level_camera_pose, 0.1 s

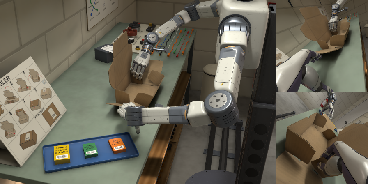R 20 818 1699, -25 96 -13, -24 -20 -95, 0, tips 16 41 124, 19 54 125, 5 52 125, -12 49 121, -27 51 109. L -12 815 1265, 6 90 43, 37 38 -85, 96, tips 15 10 123, 21 -104 125, 4 -105 125, -13 -104 121, -28 -102 103. Base. Camera 1704, 1 47 88, 100 -1 0
R505705675475596487476480405000t500500500i500500500m500500500r500500500l500500500 L497704566506590543537538415096t500500500i500500500m500500500r500500500l500500500 B500500500

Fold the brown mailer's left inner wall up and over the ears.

Rt500527487i501480491m500491495r500498499 L498701575500580561538556427096r500501500
